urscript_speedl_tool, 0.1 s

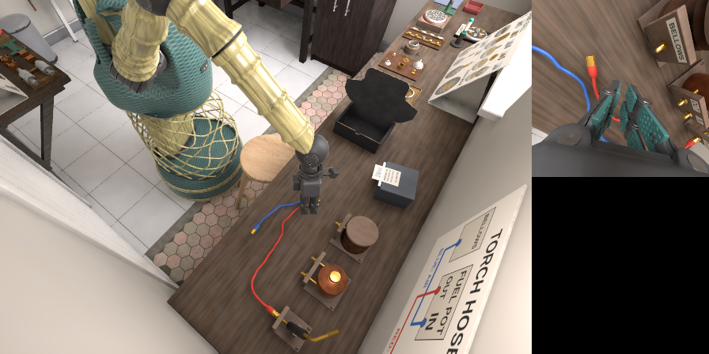R 122 819 371, 5 96 -26, 0 -26 -96, 12. Base. Camera 889, -1 86 51, 100 2 0

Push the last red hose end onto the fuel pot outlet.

speedl(in_tool([0.034, -0.028, 0.002, 0.38, -0.07, -0.44]), a=5)
rq_move(207)
set_base([0.000, 0.000, 0.00])
